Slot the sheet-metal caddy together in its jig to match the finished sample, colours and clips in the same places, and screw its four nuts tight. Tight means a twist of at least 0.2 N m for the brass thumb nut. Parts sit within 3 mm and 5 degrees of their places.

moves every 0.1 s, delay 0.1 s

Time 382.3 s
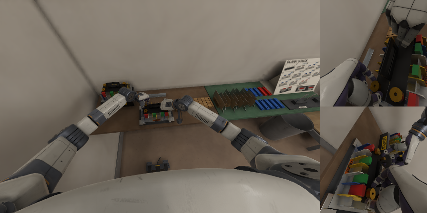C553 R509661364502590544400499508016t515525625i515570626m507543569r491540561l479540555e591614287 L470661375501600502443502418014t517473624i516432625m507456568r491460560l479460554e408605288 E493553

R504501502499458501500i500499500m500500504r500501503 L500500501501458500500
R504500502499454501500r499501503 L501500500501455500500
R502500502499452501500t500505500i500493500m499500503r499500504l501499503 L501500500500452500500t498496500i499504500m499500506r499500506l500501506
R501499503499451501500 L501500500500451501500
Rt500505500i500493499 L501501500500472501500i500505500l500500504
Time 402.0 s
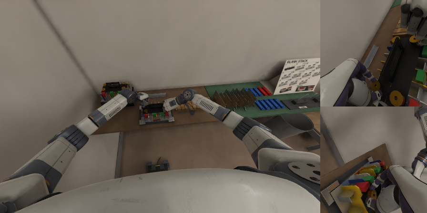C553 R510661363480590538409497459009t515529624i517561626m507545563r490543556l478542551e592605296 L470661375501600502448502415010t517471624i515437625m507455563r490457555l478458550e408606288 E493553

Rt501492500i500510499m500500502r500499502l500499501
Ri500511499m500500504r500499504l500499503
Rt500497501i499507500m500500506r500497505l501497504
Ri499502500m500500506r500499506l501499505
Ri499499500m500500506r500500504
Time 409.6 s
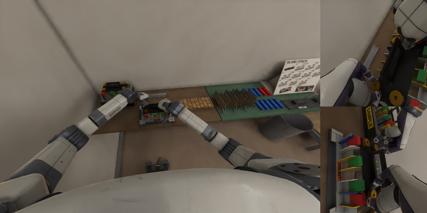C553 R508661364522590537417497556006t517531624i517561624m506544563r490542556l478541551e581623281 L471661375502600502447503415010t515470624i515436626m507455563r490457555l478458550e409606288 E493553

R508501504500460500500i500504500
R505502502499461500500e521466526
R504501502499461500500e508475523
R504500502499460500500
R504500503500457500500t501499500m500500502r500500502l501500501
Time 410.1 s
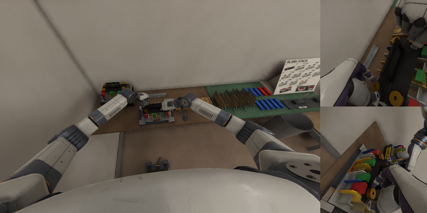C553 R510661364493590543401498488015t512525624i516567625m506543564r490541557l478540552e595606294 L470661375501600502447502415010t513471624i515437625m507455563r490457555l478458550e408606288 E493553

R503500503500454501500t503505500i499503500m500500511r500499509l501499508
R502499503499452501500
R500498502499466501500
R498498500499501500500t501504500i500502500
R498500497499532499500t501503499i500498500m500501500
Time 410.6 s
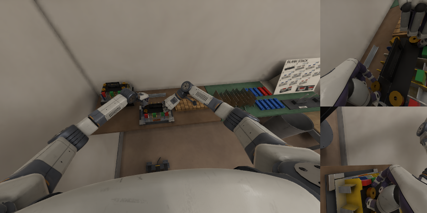C554 R510661365465590527435497424013t515528624i515571625m506543574r490540565l479539559e582601306 L470661375501600502447502415010t513471624i515437625m507455563r490457555l478458550e408606288 E493553

R499500496500545500500t501507498i501493499m500500497r500501498l500500498 Lt495472489
R497500497500545501500t502512497i501488498r500500497
R495499498500542501500t501510497m500500497l501500497e516512476
R494499499501540501500t501509498i500490498m500500497r500500497l501501497e505517477 Lt497471489
R494499500501539501500t503510497m500500497r500500497e494523476
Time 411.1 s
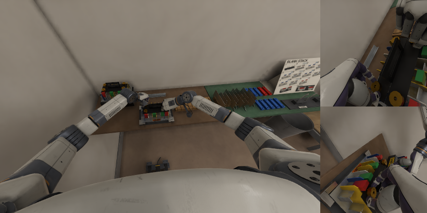C553 R510662364491590542402498482008t514532623i516567625m506543571r490540563l479539558e594606295 L470661375501600502447502415010t512471624i515437625m507455563r490457555l478458550e408606288 E493553

R495498500501540501500t504512497m500500497r500500497l500500498e482530475
R495498501501542500500t506512497m500500497r500500497l500500498
R496498503501546500500t506514496m500500497l500500498
R498498505501535500500t502507498i500496499m500500499
R502499504501500499500t500501500i499500500m500500501r500500501l500500501
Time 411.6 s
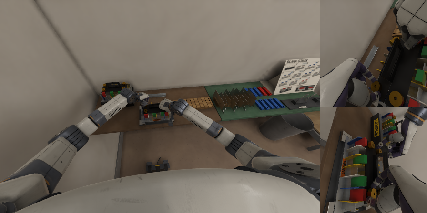C553 R508662364520590538414497552008t514531624i516565624m506544566r490540559l479540554e582622282 L470661375501600502447502415010t512470624i515437625m507455563r490457555l478458550e408606288 E493553

R505500504501469498500t498498500i499503500m500500502 Lt498472489
R507500502500459499500t498497500i500505500
R506500502500460500500
R504501501499461500500
R504501502499461500500t500496500m500500502r500500502l500500501e509474523 Lt500471488i505531485
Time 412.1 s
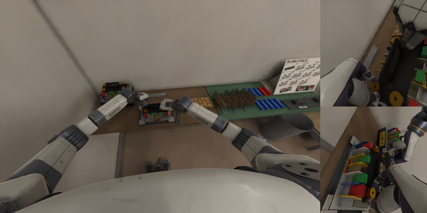C553 R509661364505590544401498516014t513527624i516569624m506543568r491540560l479540555e592611289 L470661375501600502447502415010t512471624i516437625m507455563r490457555l478458550e408606288 E493553

R504500502499460500500t501496500m500500504l500500502
R503500502499457501500i499500501m500500505
R502498502500462501500r500500502l500500502
R500498502500477501500t501499500i499500501m500500502
R499499500r500500502l500500502
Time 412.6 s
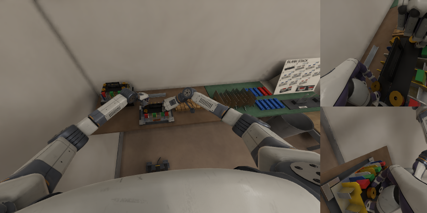C553 R510661364476590537414498449018t514523624i515570625m506543573r491540562l478540557e590603300 L470661375501600502447502415010t512471624i517437625m507455563r490457555l478458550e408606288 E493553

Rm500500501r500500502
Lt500471489i504530486
Rr499500502l501499501
Lt501471488
R499500501i500501500r500500501
hold
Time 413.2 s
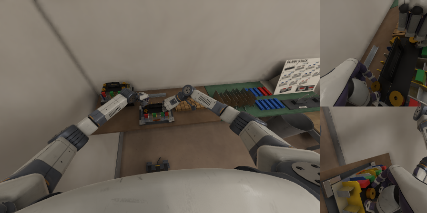C553 R510661364473590535418498443019t515523624i515570626m506543574r490540566l479539559e589603301 L470661375501600502447502415010t513471624i516437625m507455563r490457555l478458550e408606288 E493553

R499500501t500504500i500494500
R499500501500499501500i500494500
Rt500504500i500494500 Lt502471488
R499500500500500500500t500504500i500498499
hold
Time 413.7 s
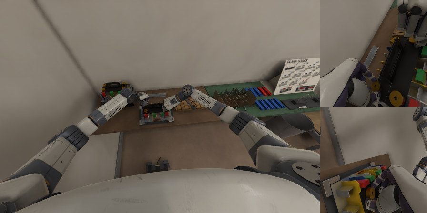C553 R510661365472590534419497442013t515527624i515567626m506543574r490540566l479539559e588603302 L470661375501600502447502415009t513470624i516437625m507455563r490457555l478458550e408606288 E493553

Rt500503499i500494498
Rt501514496i502482495m500500498r500501498l500501498
Rt503525491i505472490m500500497r500500497l500500497
Rt503529489i506469488m500500497
Rt503528489i503472488m500500497r500500497l501500498 Lt503471488
R501500500500503500500m500500497r500500497l501501498
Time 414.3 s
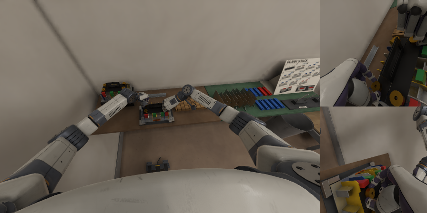C553 R510661364473590534418497442009t515528624i518562625m506543571r490540563l479539557e588603302 L470661375501600502447502415009t514470624i516437625m507455563r490457555l478458550e408606288 E493553

R499499502500510500500t504529489i504473488m500500497l501501498
R498499503500517500500m500500497r500500497l500500498
R498499503501520500500m500500497l500500498
R498499502501520500500
R498499503501520500500t506528489m500500497r499501498l500501498
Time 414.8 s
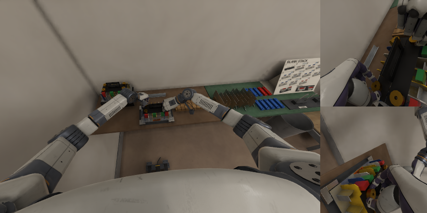C553 R510661364482590539408497462008t513529624i518562625m507543566r491540559l479540553e592604299 L470661375501600502447502415009t514470624i517437626m507455563r490457555l478458550e408606288 E493553

R498499504501517501500
R499499504501510501500t508529489m500501498r500501498
hold
R500499505501502500500t510529488i502476489m500501499r500501499l500501499 Lt504471489
hold
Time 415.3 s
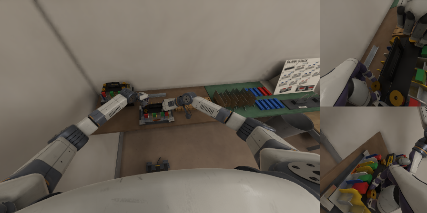C553 R509661364488590542402497479008t511529624i518560624m507544563r490541557l479541552e595605295 L470661375501600502447502415009t514470624i517437626m507455563r490457555l478458550e408606288 E493553

Rt511530488r499501499
R500500501500500500500
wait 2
Rt511530487i502477490r500501500
R500500500500500500500
hold
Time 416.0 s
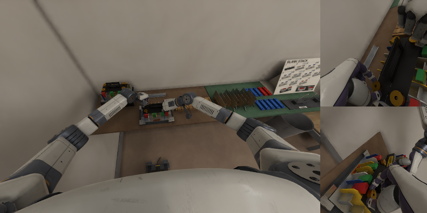C553 R509661363488590541402497479008t513529624i518560624m507545563r490542556l478542551e595604295 L470661375501600502447502415009t515470624i517437625m507455563r490457555l478458550e408606288 E493553

hold
Rt511529488i502476490
Rt509524492i501479492 Lt504471488
Rt504509498i500492498
Rt500499500i501501500
Rt496495500i502504500
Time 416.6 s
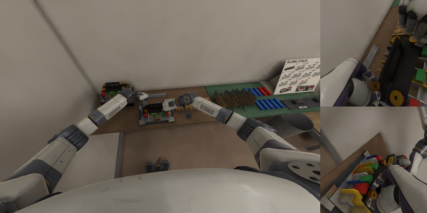C553 R509662362488590541402497478006t517531624i516560624m507545563r490543556l478542551e595604295 L470661375501600502447502415009t515470624i517437625m507455563r490457555l478458550e408606288 E493553

Rt496493500i501506500
Rt496491500i499509500m500499505r500499504l500500502
R499500501i499508501m500499506l500499504
Rt500497501i498504501m500500506r500497504l501497504 Lt505471488
Rt501500501m500500506r500499505l501498505
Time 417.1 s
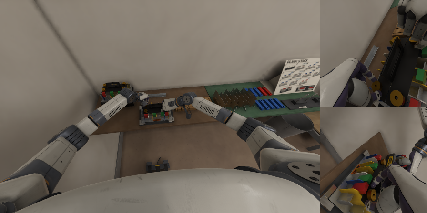C554 R509661363488590541402497479019t514522624i517570625m507544567r490542559l478541553e595604295 L470661375501600502447502415009t515470624i517437625m507455563r490457555l478458550e408606288 E493553

Ri499500500m500500505r500499505l500500503
Rt501501500m500500504r500500504l500500503
R500499503500501500500
R500498506501502500500r500500501
R500498505l501500501
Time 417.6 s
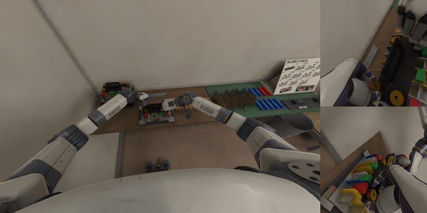C554 R509661363488590541402497479020t515522624i516571625m507544574r490540565l478539558e595604295 L470661375501600502447502415009t515470624i517437625m507455563r490457555l478458550e408606288 E493553

R500499502
hold
R500500500t500505500i499495500
hold
Rt500505500i500495500
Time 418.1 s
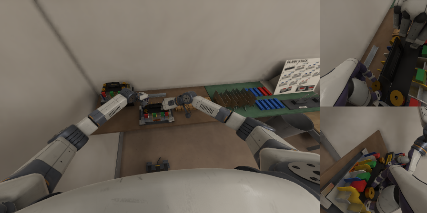C554 R509661365489590542402497480017t515524624i515569626m507544574r490540566l479539559e595604295 L470661375501600502447502415009t516470624i517437625m507455563r490457555l478458550e408606288 E493553

Rt500504500i500494500
Rt500504500i500494500
Rt500504500i500499500
Rt501510498i502489497r500500499
Rt502521493i504478492m500500497r500500497l500500498
Rt504530487i506469486
Rt503529488m500500497r500500497l501500497 Lt506471488i504529487
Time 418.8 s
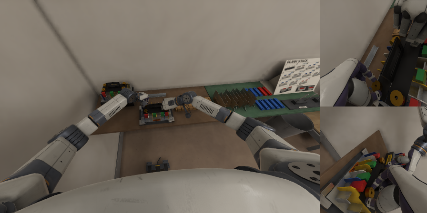C554 R509661365489590542402497480009t515530625i515564626m507544573r490540565l479539559e595604295 L470661375501600502447502415009t516470624i517437625m507455563r490457555l478458550e408606288 E493553

Rt503530488i506468486m500500497r500500497
Ri506469486m500500497l501500498
R500500500500504500500m500500497r500500497l500500498
R500500500500511500500
R499500500500517500500m500500497r500501497l500500498
R499500500500519500500
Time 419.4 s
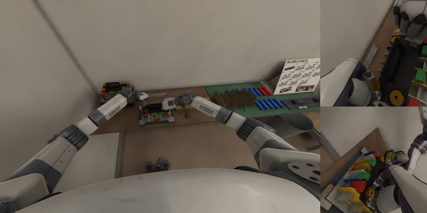C554 R509661365492590543401497487008t514530624i515564625m507544568r490540560l479539554e595605295 L470661375501600502446502416009t516470624i516437625m507455563r490457555l478458550e408605288 E493553

R499500500500519500500t506531487m500500497r500501498l500501498
R499499500500519500500
R500499501500516500500t509531487i505470487m500501498r500501498
R501499501501510499500
R502499501501504499500t512532487r499501499l500501499
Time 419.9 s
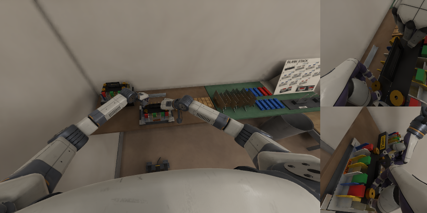C554 R509661365505590543402496519008t509530624i516562625m507544564r490541557l479540552e593610290 L470661375501600502446502416009t516470624i516437625m507455563r490457555l478458550e408605288 E493553

hold
Rt514532487i504472488r499502499l500501499
R501499501t508519495i502483495r500501500 Lt503483495i502517494
R500500501500500500500t501502500i500498500r501500500l500499500 Lt500498500i500502500
R500496500t499498500i499502500 L500497501t500502500i500498500
R501488501t500497500i500504500r500499500 L499491501t501504500i501496500
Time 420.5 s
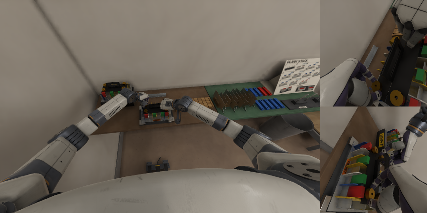C553 R509661365506590543402496521010t509528625i517562625m507545563r490543556l478541551e593611289 L470661375501600502446502416011t515471624i515436626m507455563r490457555l478458550e408605288 E493553

R510481503498502500500t500501499i499500499 L494483505500498500500t501500499i500500499
R527480505493506501500t501496500i500502500m500500501r500499501l501500501 L485478511499493500500t500502500i500498500
R544484508489509502500t503486500i499515501m500499505r500500504 L476477518499488500500t500512500i500488500m500501505r500502504l500501504
R554490510487511503500t504482500i499519500m500500506r500499503l501499505 L469480524499485501500t499518500i499482500m500500506l500501503
R559494512486512504500t504486500i499515500m499500506r500499507 L463482528499483501500t499515500m499500506r500502507l501502506
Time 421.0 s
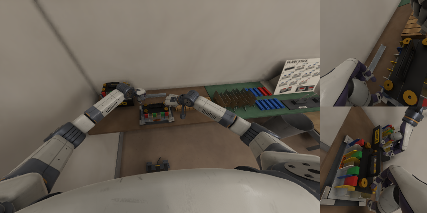C553 R519653366507593535404497529019t510523624i516569626m507545565r490541557l478541552e600606290 L464653379501600501455501411018t516476624i516431626m507456564r490457556l478459551e406602289 E493553

R560496511485512505500t503493500m499500505r500499505l500499503 L462486528499483501500m499500506r500501504l500500503
R559495511486512505500m500499505r500500504l500500502 L466488525500485500500m500501505l500500503
R558495511487511505500t502500500r500500502l500500502 L475491519500489500500r500500502l500500502
R552496510489510505500r500500502 L484494512500493501500m500500502
R543497508491508504500m500500501l500500502 L492497506500496501500r500500502
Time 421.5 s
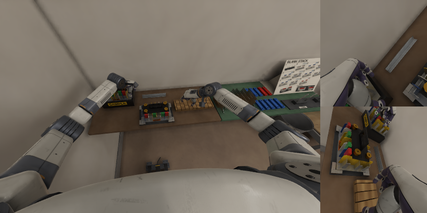C554 R550651371504599509413499549040t514509624i515584626m506544574r490540564l478539557e611596287 L447645392501600500480500402040t515491624i515416625m506457573r490459563l478460557e406597294 E493553

R527498505494505503500 Lr500500502l500500501
R513499502497503501500
R503500500
Ll501501501
Lr500501501
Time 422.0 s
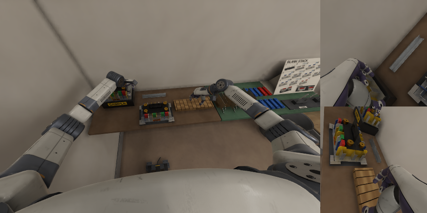C554 R562650373499600500418500557039t515509624i515584626m507544574r490540566l478539559e613594286 L445645394500600500484500401040t515491624i515416625m506456574r490459566l478460559e407596295 E493553

hold
hold
hold
hold
hold
